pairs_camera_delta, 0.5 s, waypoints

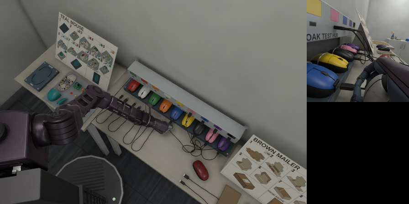R 89 124 1340, 56 7 82, 70 49 -52, 0, tips 14 34 90, 16 43 91, 6 37 55, -8 36 49, -18 35 44. Base. Camera 1293, 2 -43 -90

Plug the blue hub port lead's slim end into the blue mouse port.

position x=+3 y=-9 z=+6 rotation rx=+6.6 ry=-1.9 rz=-3.6 thumb thumb_x=+1 thumb_y=+3 thumb_z=-2 index index_x=+1 index_y=-3 index_z=-2 middle middle_x=+0 middle_y=+1 middle_z=-1 ring ring_x=+0 ring_y=+0 ring_z=-1 little little_x=+0 little_y=+0 little_z=+0 | base forward=+0 left=+0 turn_left=+0.0
